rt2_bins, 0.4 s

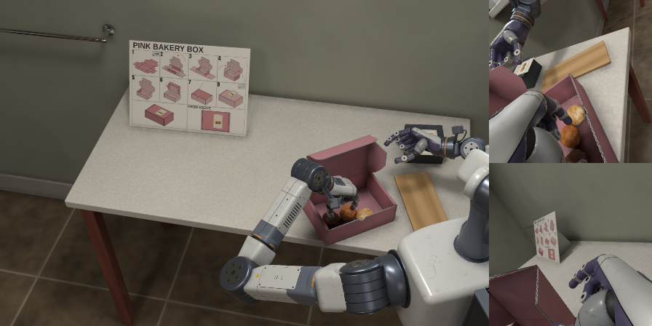R 591 -75 174, -4 93 -36, 99 8 10, 34, tips 15 13 124, 15 81 125, 6 44 74, -10 40 66, -21 39 60. L 465 122 107, 0 0 -100, -23 97 0, 34, tips 15 -13 124, 15 -81 126, 6 -43 74, -10 -40 66, -22 -39 60. Camera -640 586 1540, 69 -12 -72, -22 -97 -5

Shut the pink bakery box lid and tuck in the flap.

0 144 128 134 108 80 183 165 128 128 128 128 128 128 128 128 128 128 128 128 128 128 128 124 189 172 71 145 142 165 128 128 128 128 128 128 128 128 128 128 128 128 128 128 128
